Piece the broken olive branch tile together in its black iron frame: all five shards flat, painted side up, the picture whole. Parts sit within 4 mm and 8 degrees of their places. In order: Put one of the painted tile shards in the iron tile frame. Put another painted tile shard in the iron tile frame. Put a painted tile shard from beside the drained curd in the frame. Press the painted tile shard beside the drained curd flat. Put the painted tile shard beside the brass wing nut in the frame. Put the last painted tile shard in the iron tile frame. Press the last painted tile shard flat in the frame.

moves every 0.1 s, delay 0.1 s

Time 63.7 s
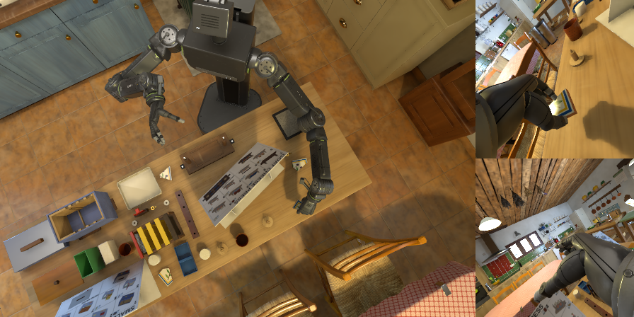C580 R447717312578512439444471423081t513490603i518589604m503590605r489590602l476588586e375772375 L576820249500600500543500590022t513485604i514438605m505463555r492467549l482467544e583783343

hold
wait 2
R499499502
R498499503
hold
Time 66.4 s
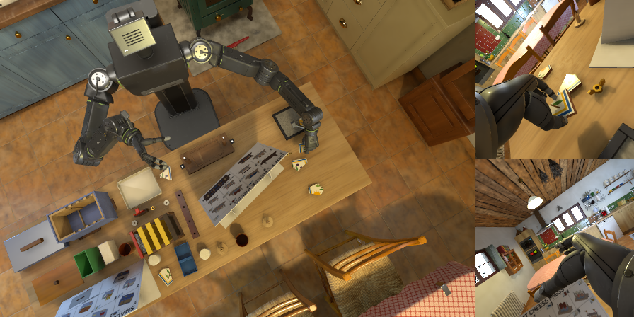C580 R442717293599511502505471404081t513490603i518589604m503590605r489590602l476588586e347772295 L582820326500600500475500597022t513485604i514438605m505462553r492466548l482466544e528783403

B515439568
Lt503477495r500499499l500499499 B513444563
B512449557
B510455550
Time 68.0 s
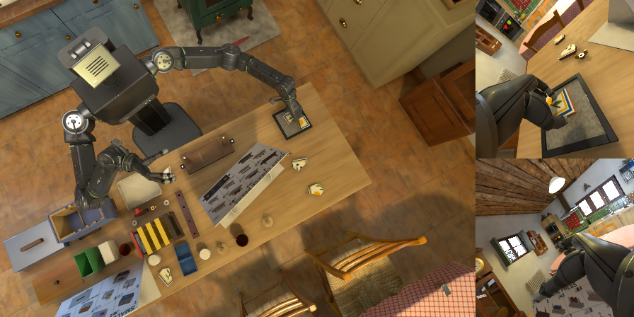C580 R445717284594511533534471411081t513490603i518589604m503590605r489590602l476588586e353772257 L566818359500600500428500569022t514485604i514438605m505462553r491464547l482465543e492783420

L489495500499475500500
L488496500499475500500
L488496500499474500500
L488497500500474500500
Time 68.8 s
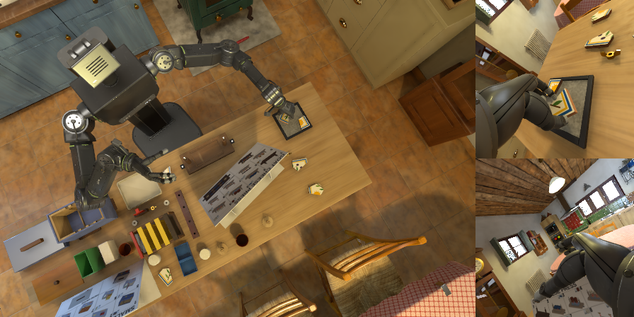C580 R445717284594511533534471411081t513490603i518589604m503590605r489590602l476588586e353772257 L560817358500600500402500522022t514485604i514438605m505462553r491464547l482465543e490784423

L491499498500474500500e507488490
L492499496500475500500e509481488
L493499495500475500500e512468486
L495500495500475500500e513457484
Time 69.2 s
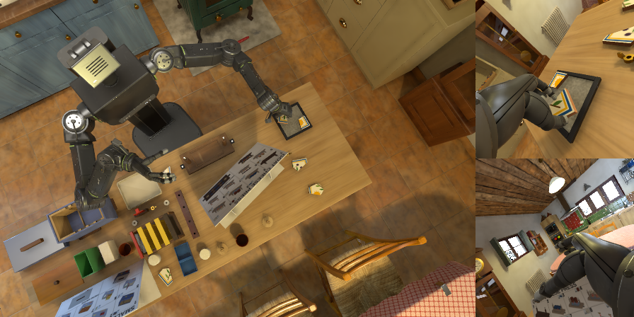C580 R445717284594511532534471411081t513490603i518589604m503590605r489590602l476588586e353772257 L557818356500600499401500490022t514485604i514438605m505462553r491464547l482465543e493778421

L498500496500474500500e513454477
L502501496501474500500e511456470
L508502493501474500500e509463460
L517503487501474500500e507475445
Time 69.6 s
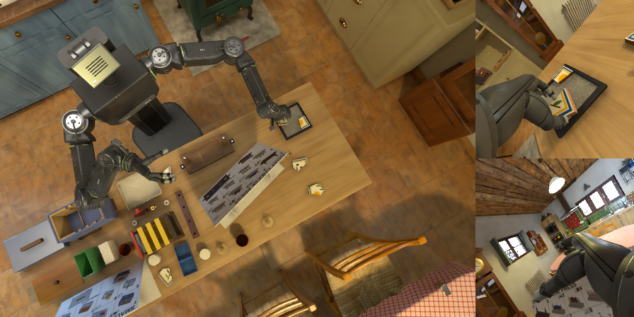C580 R445717284594511532534471411081t513490603i518589604m503590605r489590602l476588586e353772257 L558819354500600500408499461022t514485604i514438605m505462553r491464547l482465543e497764412

L526505482501475500500e502486433
L530509480501480499500e498496426
L528512480500485499500e492507429
L519509486
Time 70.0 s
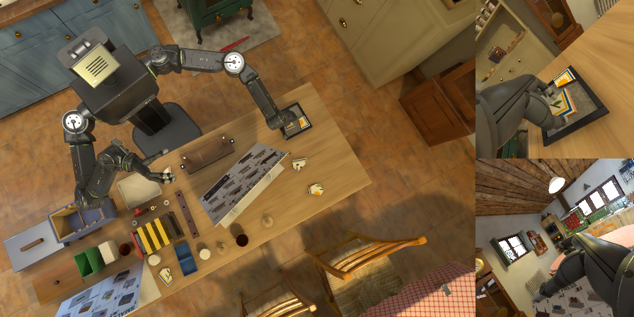C580 R445717284594511532534471411081t513490603i518589604m503590605r489590602l476588586e353772257 L568822348499600500419499441022t514485604i514438605m505462553r491464547l482465543e497761390

L509505492500496499500
hold
hold
L498500501500500499500
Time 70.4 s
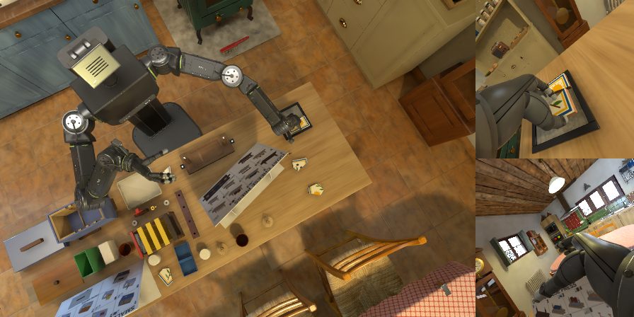C580 R445717284594511533534471411081t513490603i518589604m503590605r489590602l476588586e353772257 L570823347500600500420500440022t514485604i514438605m505462553r491464547l482465543e496763383

hold
hold
hold
L494502498
L490506495500501501500
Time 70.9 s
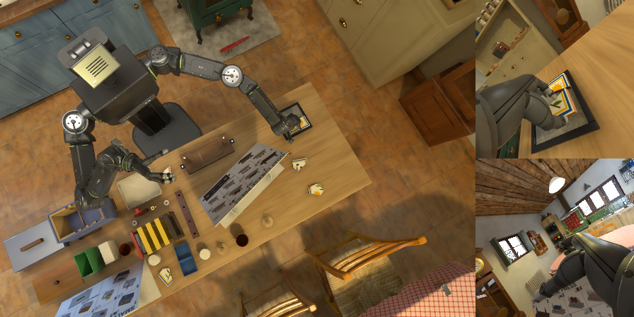C580 R445717284594511533534471411081t513490603i518589604m503590605r489590602l476588586e353772257 L570824347500600500420500440022t514485604i514438605m505462553r491464547l482465543e496763384

L491508495
L493509497
L496507499
L498506500
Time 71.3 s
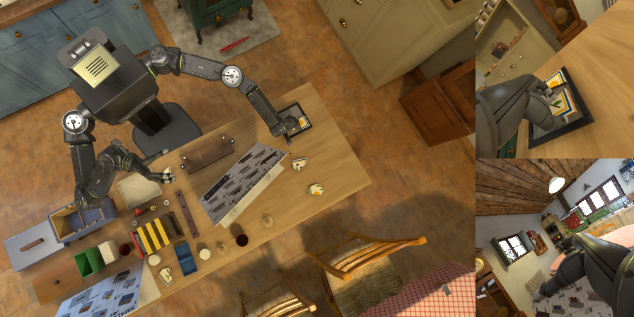C580 R445717284594511533534471411081t513490603i518589604m503590605r489590602l476588586e353772257 L568826345499600500420500440022t514485604i514438605m505462553r491464547l482465543e496764384

L498504501
L498504500
L498502499
L498501498
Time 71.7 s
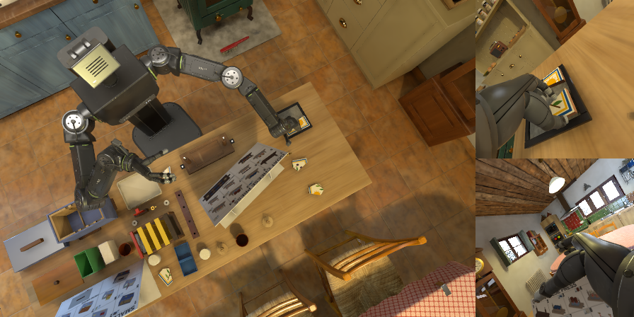C580 R445717284594511533534471411081t513490603i518589604m503590605r489590602l476588586e353772257 L568829345499600500420499440022t514485604i514438605m505462553r491464547l482465543e495765383

L498501499
L498501499
L498501500
hold
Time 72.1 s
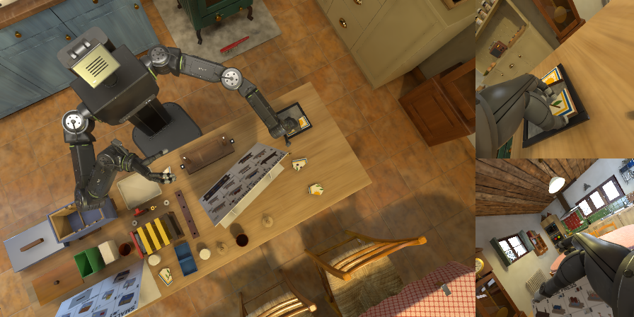C580 R445717284594511533534471411081t513490603i518589604m503590605r489590602l476588586e353772257 L568829345499600500420499440022t514485604i514438605m505462553r491464547l482465543e495766382

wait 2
Lt501479495
Lt500489498i500511498
L498499501t501500500i500501500
L498498501t500501500i500499500
Lt500501500i501499500
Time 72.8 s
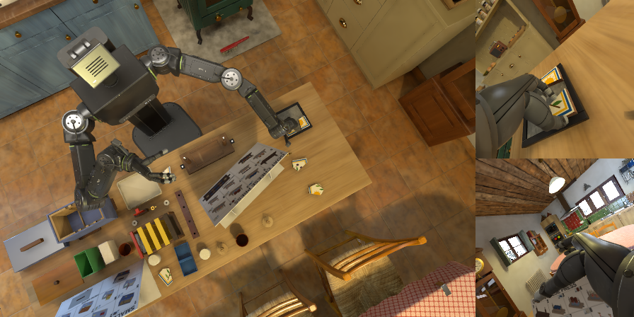C580 R445717284594511533534471411081t513490603i518589604m503590605r489590602l476588586e353772257 L568829344499600500420499440024t514487604i513437605m505462553r491464547l482465543e495766382

Lt500502500i501498500
Lt500502500i500498500
Lt500504500i500495500m500501503r500500502l500501503
Lt499503500i499496500m500501506r500501503
Lt499501500m500501506r500501506l501502505
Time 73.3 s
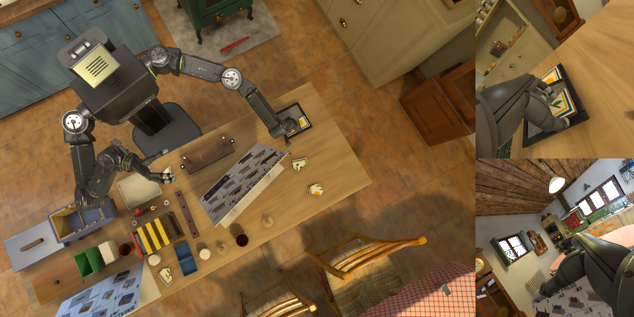C580 R445717284594511533534471411081t513490603i518589604m503590605r489590602l476588586e353772257 L567829345499600500420499440031t513491604i513431605m505464557r491465549l481466545e495765382

Lm500500505l500500503
Lm500500504l500500502
Lr500500502l500500501
hold
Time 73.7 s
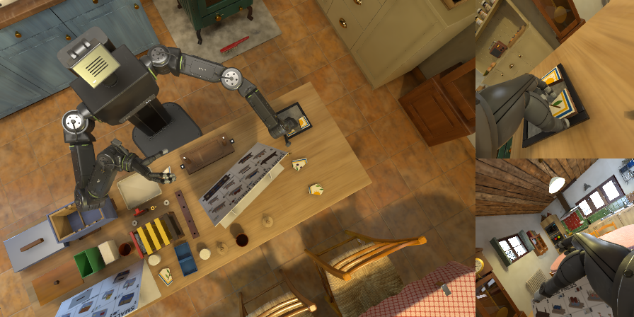C580 R445717284594511533534471411081t513490603i518589604m503590605r489590602l476588586e353772257 L567829345499600500420499440030t513491604i513431605m505464562r491466554l482467548e495765382

Ll501500501
Lr500500501
Ll500500501
hold
Lr500501501
L498499501
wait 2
L498492501
L498483501
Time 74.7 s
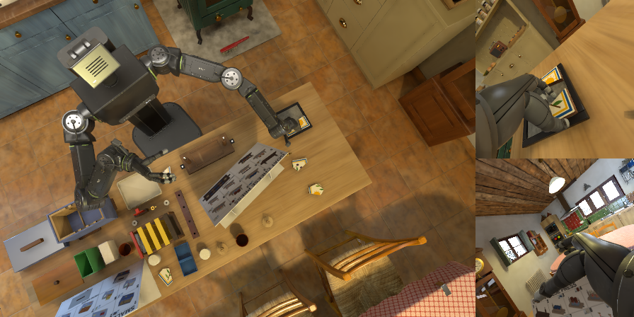C580 R445717284594511533534471411081t513490603i518589604m503590605r489590602l476588586e353772257 L567829345499600500420499440030t513491604i513431605m505464562r491466556l481467549e495765383

L498470501
Re500502500 L498460501e501475502
L498454501e500468501
L498452501e500469499
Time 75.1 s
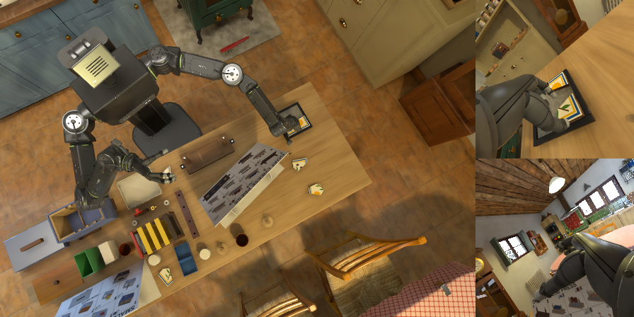C580 R445717284594511533534471411081t513490603i518589604m503590605r489590602l476588586e353772257 L567816345499600500420499440030t513490604i513431605m505464562r491466556l481467549e496758385

L498451501e499473499
L499453501e497474497
L499466501e497481496
hold
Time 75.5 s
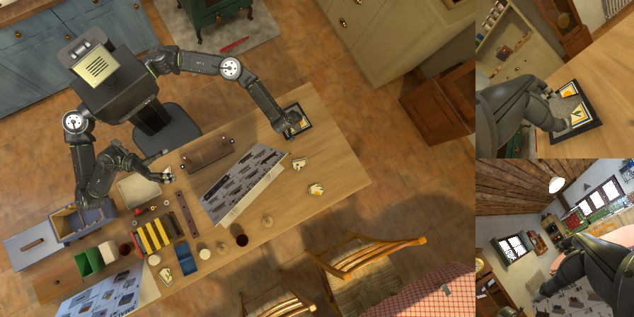C580 R445717284594511533534471411081t513490603i518589604m503590605r489590602l476588586e353772257 L567803345499600500420499440030t513490604i513431605m505464562r491466556l482467549e495749386

L498493501
hold
hold
hold
B500501499
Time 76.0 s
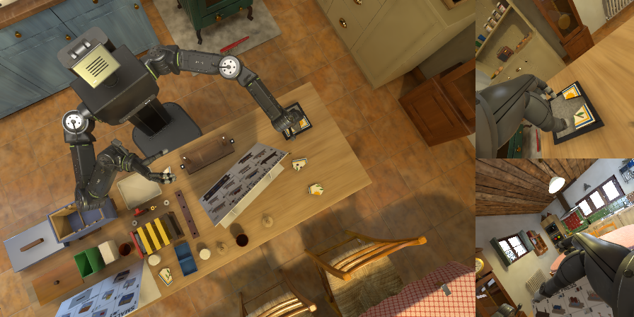C580 R445717284594511533534471411081t513490603i518589604m503590605r489590602l476588586e353772257 L567802345499600500420499440030t513490604i513431605m505464562r491466556l481467549e495748386

B500506495
B499514488
B499523481
B498530475
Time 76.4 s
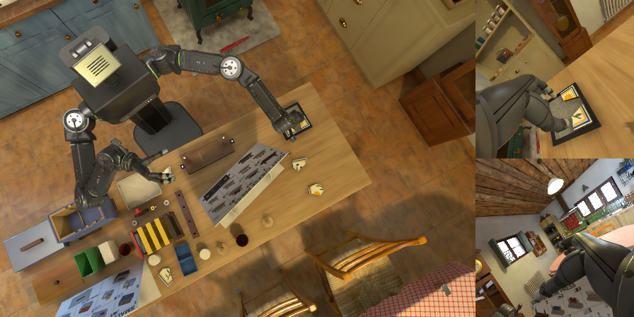C580 R445717285595511529531471409081t513490603i518589604m503590605r489590602l476588586e353772261 L570801341500600500417500444030t513490604i513431605m505464562r491466556l482467549e499748385

B498537470
B498543465
B498549459
B498554454
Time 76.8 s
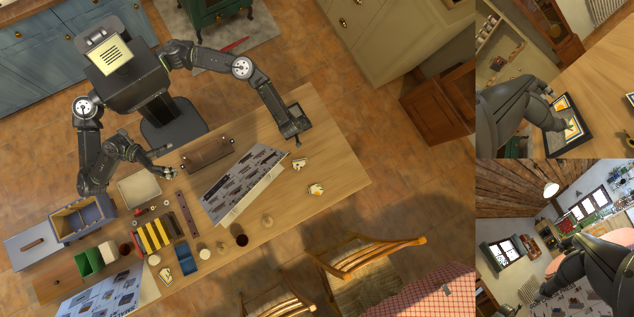C580 R448717290597511520522471407081t513490603i518589604m503590605r489590602l476588586e354772276 L578802334499600500413500451030t513490604i513431605m505464562r491466556l481467549e512748384

B498559451
B498563448
B499566445
B499568443
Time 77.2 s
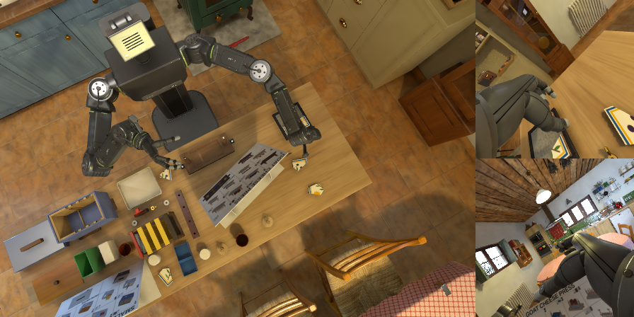C580 R454717296599511505508471405081t513490603i518589604m503590605r489590602l476588586e358772297 L588802320499600500406499465030t513490604i513431605m505464562r491466556l482467549e531748379

B498569443
B498569443
B499568443
B499567444
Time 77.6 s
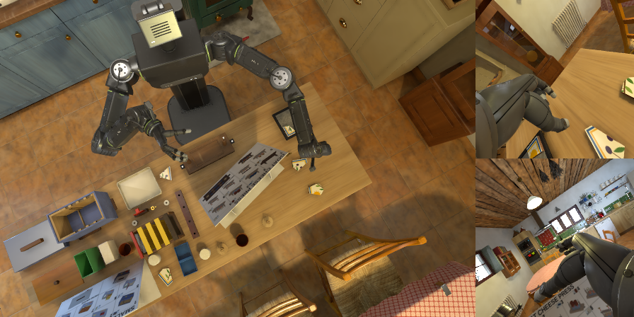C580 R461717302599511488491471405081t513490603i518589604m503590605r489590602l476588586e367772319 L598802303499600500402499482030t513490604i513431605m505464562r491466556l482467549e551748371

B498565446
B498562449
B498557452
L498498501 B498552456
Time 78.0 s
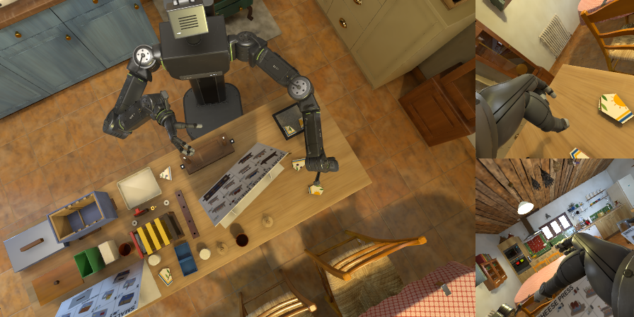C580 R469717307595511471475471408081t513490603i518589604m503590605r489590602l476588586e377772337 L604802284499600500400499499030t513490604i513431605m505464562r491466556l482467549e567748360

B498547460
B498541466
B499535471
B499528477
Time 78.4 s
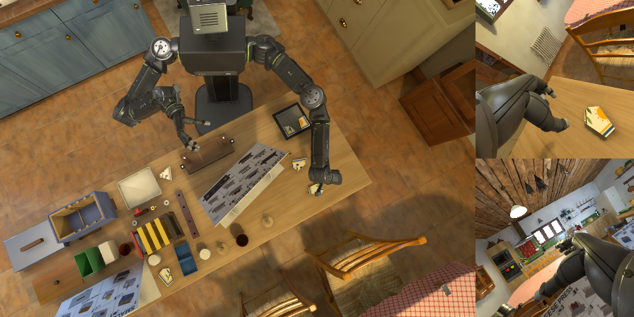C580 R474717308592511462466471410081t513490603i518589604m503590605r489590602l476588586e386772349 L606802273499600500400499509030t513490604i513431605m505464562r491466556l482467549e577748352

B499520483
B499512490
hold
hold
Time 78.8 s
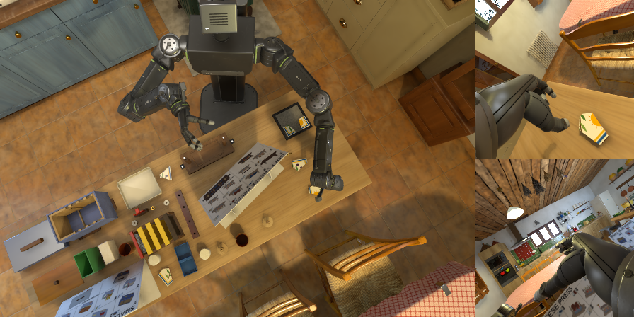C580 R475717309591511460464471411081t513490603i518589604m503590605r489590602l476588586e389772352 L606802270499600501401499511030t513490604i513431605m505464562r491466556l482467549e581748349

hold
hold
hold
L500494500502507500500
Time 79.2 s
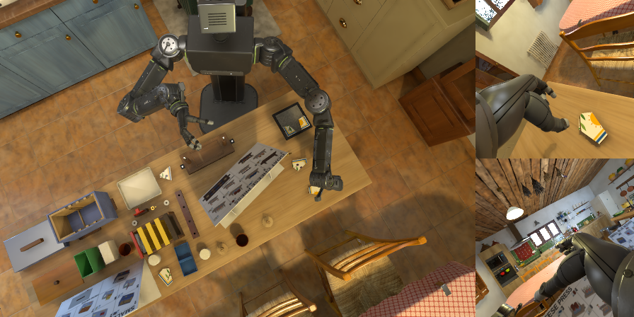C580 R475717309591511460464471411081t513490603i518589604m503590605r489590602l476588586e389772352 L606802270499600501401499511030t513490604i513431605m505464562r491466556l481467549e581748349

L500489498504515499500
L500488495506521498500
L500492494507523498500
L501496493507523497500
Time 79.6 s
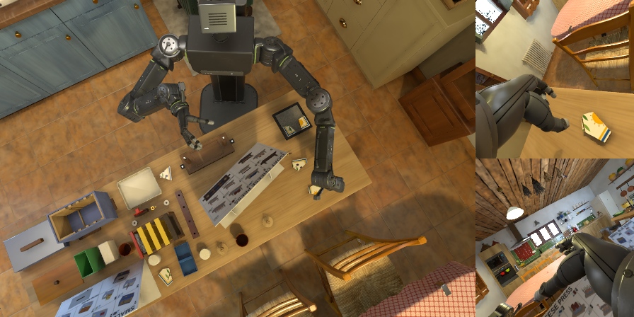C580 R475717309591511460464471411081t513490603i518589604m503590605r489590602l476588586e389772352 L606799268501600506405499530030t513490604i513431605m505464562r491466556l482467549e581747349

L501499492506523497500
L501500492506523496500
L500501492506523496500
L500502493506523496500
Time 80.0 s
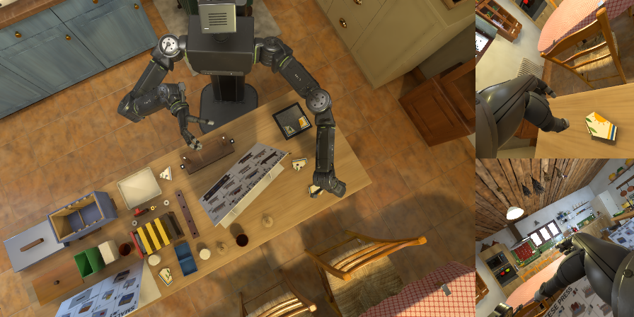C580 R475717309591511460464471411081t513490603i518589604m503590605r489590602l476588586e389772352 L607799265508599513416500554030t513490604i513431605m505464562r491466556l481467549e581748349

L500502493505524496500
L501502493505524495500
L500502494504524495500e501500499
L500502495504523494500
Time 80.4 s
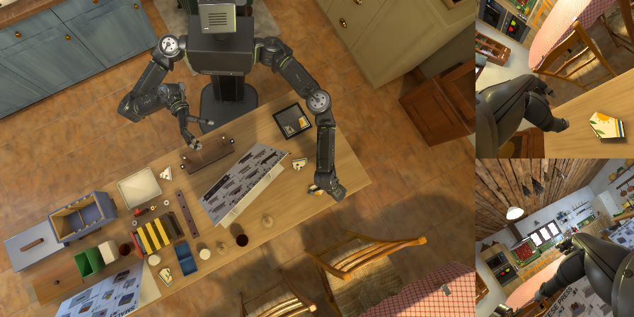C580 R475717309591511460464471411081t513490603i518589604m503590605r489590602l476588586e389772352 L607800263517597516433499575030t513490604i513431605m505464562r491466556l482467549e582749349

L499503495504523494500
L499503496503523494500
L499504497503523494500
L499504498502523493500
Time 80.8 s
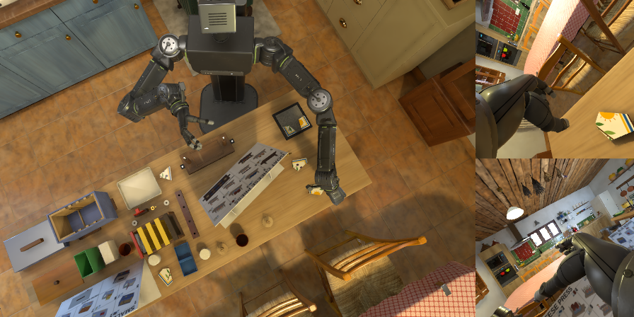C580 R475717309591511460464471411081t513490603i518589604m503590605r489590602l476588586e389772352 L608802260529595514458499591030t513490604i513431605m505464562r491466556l481467549e583749351

L498504498502523493500
L498504499502523493500
L497504500502523493500
L497504501501523493500
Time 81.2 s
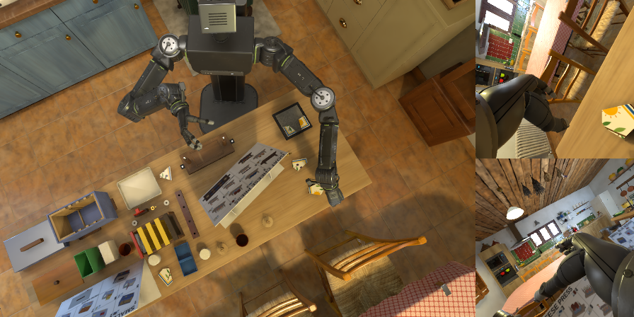C580 R475717309591511460464471411081t513490603i518589604m503590605r489590602l476588586e389772352 L608803259538592508480500598030t513490604i513431605m505464562r491466556l481467549e587750353

L496504502500523493500
L496505503500523493500
L496505504500524493500
L496506505499524493500e512502512
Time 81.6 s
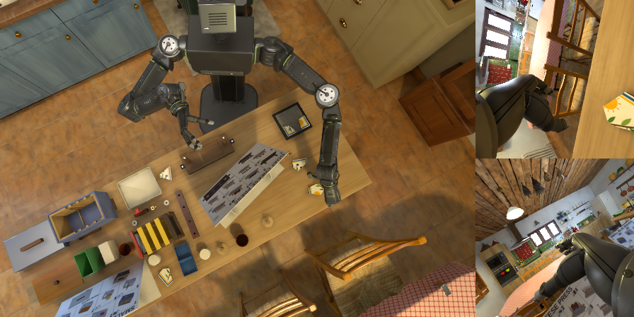C580 R475717309591511460464471411081t513490603i518589604m503590605r489590602l476588586e389772352 L607805259547588497507500600030t513490604i513431605m505464562r491466556l482467549e591751357

L496506506498523493500
L496506507498523493500
L495506508498523494500
L495507509498523494500
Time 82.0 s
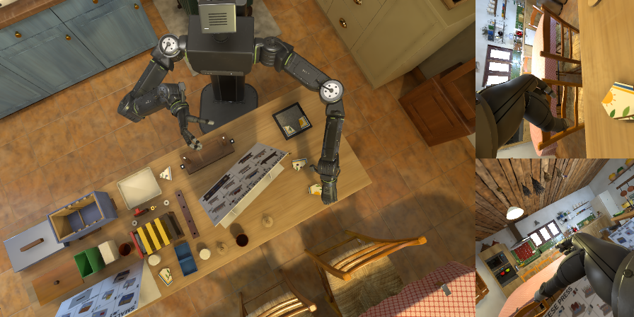C580 R475717309591511460464471411081t513490603i518589604m503590605r489590602l476588586e389772352 L606807261551584481536500593030t513490604i513431605m505464562r491466556l482467549e596751362

L495507509497523494500
L495507510496523494500
L495507510495523494500
L495508511495523494500
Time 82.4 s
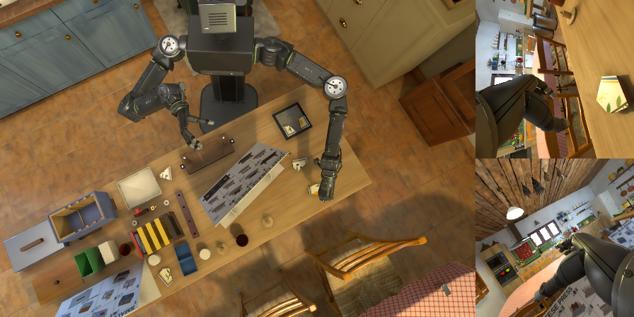C580 R475717309591511460464471411081t513490603i518589604m503590605r489590602l476588586e389772352 L604809263550580466557500583030t513490604i513431605m505464562r491466556l482467549e600754368

L494509512495524495500
L494509512495524495500
L494510513495524495500
L494510513494523495500
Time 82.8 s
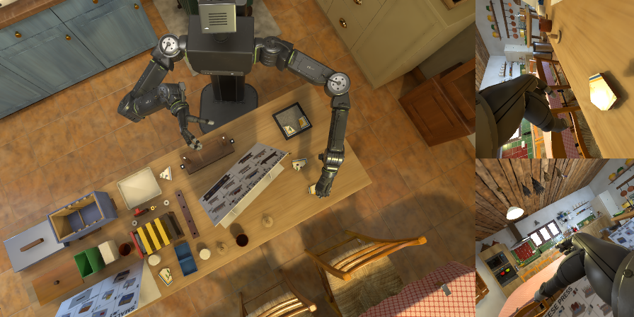C580 R475717309591511460464471411081t513490603i518589604m503590605r489590602l476588586e389772352 L602813266543574449577500564030t513490604i513431605m505464562r491466556l482467549e604759373

L494510513494523496500
L495511512493524497500
L496511512493524497500
L495512512492524497500
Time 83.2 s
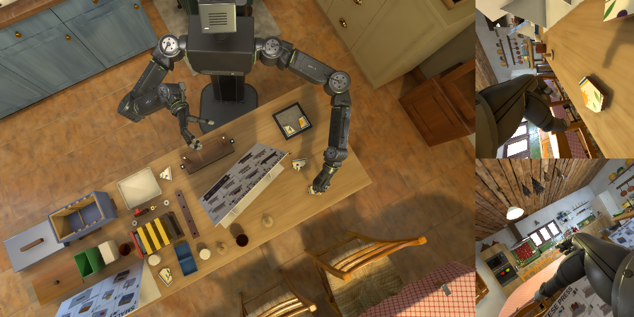C580 R475717309591511460464471411081t513490603i518589604m503590605r489590602l476588586e389772352 L601817269531569434591500542030t513490604i513431605m505464562r491466556l482467549e606766377

L495514511492524497500
L496518510492524498500
L497520508493522499500
L498516506495516499500
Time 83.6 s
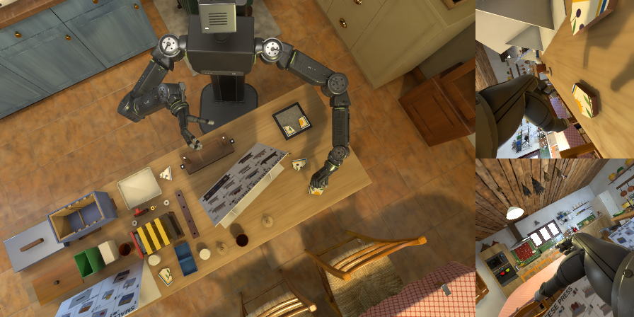C580 R475717309591511460464471411081t513490603i518589604m503590605r489590602l476588586e389772352 L599823272511562422599500514030t513490604i513431605m505464562r491466556l482467549e605773378

hold
hold
L499499501
hold
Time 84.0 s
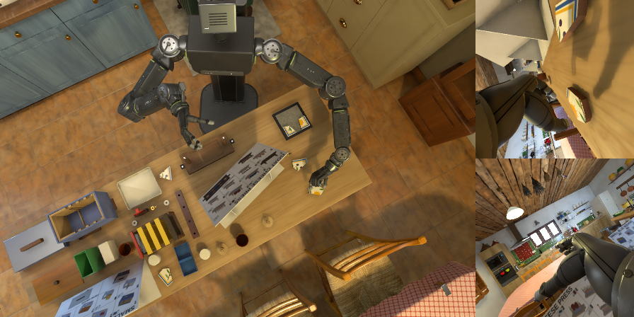C580 R475717309591511460464471411081t513490603i518589604m503590605r489590602l476588586e389772352 L599824272507561421600500509030t513490604i513431605m505464562r491466556l482467549e604775377

hold
L500502500t500505500i500494500
L500506499t500511500i500489500e495511496
L500509499t500516500i500485499e494512495
L500511499t500515499i500486498e494513493
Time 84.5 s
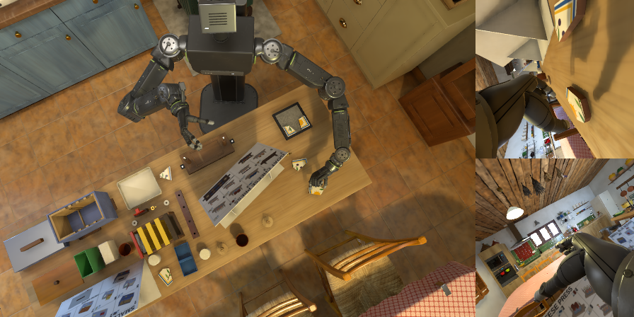C580 R475717309591511460464471411081t513490603i518589604m503590605r489590602l476588586e389772352 L599826272507561421600500509046t513501605i513420605m505464562r491466556l482467549e603777376

L500511499
L501511499
L500512499499500500500i500499500
L500513500
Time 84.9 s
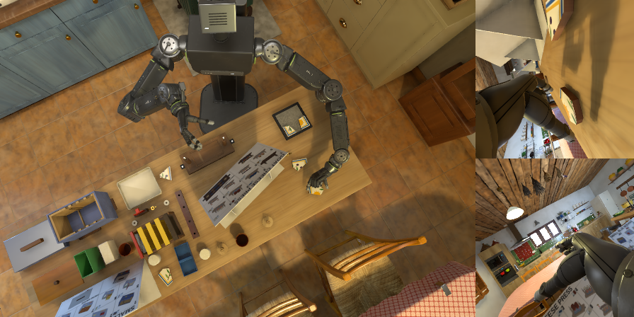C580 R475717309591511460464471411081t513490603i518589604m503590605r489590602l476588586e389772352 L599830271507560421600500509059t513510604i513412604m505464562r491466556l482467549e601780374

L499512501e493512496
L499508501e494511497
hold
hold
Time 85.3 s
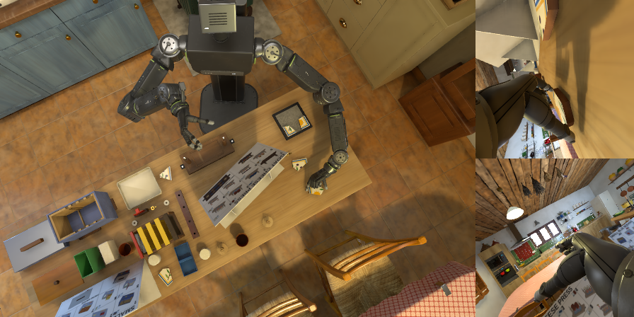C580 R475717309591511460464471411081t513490603i518589604m503590605r489590602l476588586e389772352 L599833271507560420600500509059t513510603i513412604m505464562r491466556l482467549e600783374

hold
L499499501
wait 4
L498499500
hold
hold
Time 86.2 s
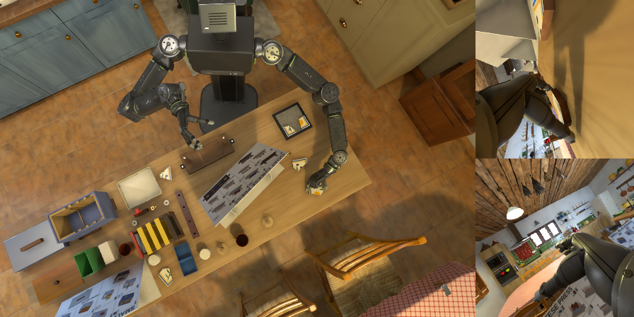C580 R475717309591511460464471411081t513490603i518589604m503590605r489590602l476588586e389772352 L599834271507560420600500509059t513510603i513412604m505464562r491466556l482467549e600783373

L499498501
hold
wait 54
Lt500491501i500510501l501501501
Lt500486501i500515501
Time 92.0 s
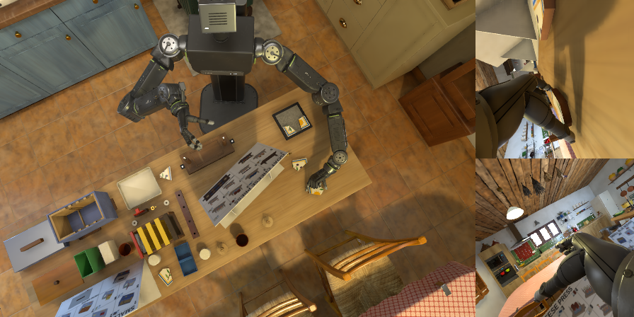C580 R475717309591511460464471411081t513490603i518589604m503590605r489590602l476588586e389772352 L599834270507560420600500509052t513505604i513418605m505464562r491466556l482467550e600783373

Lt500486501i500515501
Lt500496500i500502500
Lt500492501i500509501m500500499r500500499l500500499
Lt500484501i501518501m500500497r500500497l500500498
Lt500478501i501524500l501500498
Lt500477501m500500497l501500498
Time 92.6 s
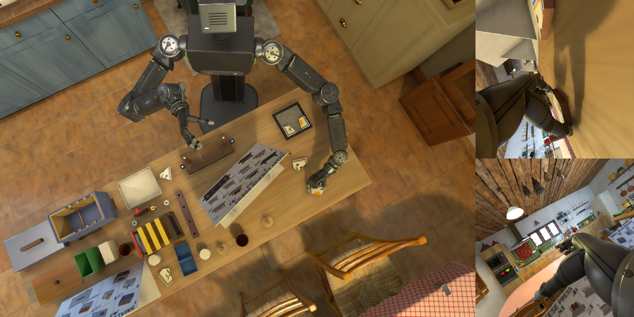C580 R475717309591511460464471411081t513490603i518589604m503590605r489590602l476588586e389772352 L599834270507560420600500509046t513502604i513422605m505464560r491467554l482467549e600783373

L499495501500499500500t500476500i501523499m500500497r500500498l501499498
L498487501500498500500r500500498
L496477499500495500500m500500497r500500498l500500498
L491469496500490500500
